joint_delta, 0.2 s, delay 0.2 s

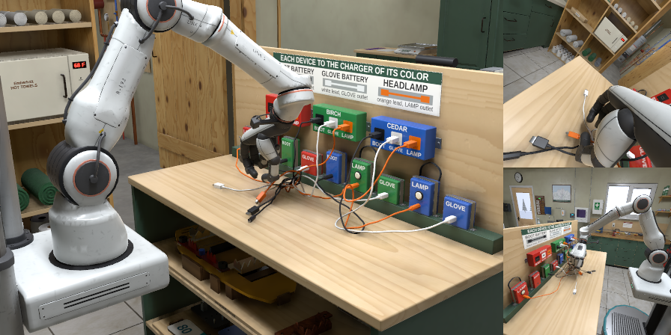R joints 3 23 104 -116 -72 80, 579 108 63, 7 1 -100, -1 100 1, 12, tips 24 43 154, 25 91 157, 9 62 105, -14 57 93, -31 55 85. Torso joints 517. Base. Camera -312 -1111 570, 55 78 -30, 81 -58 -2

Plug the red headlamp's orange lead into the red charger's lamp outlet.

R507508502521492481499t500500501i499500501m500500500r500500500l500500500 B500500500
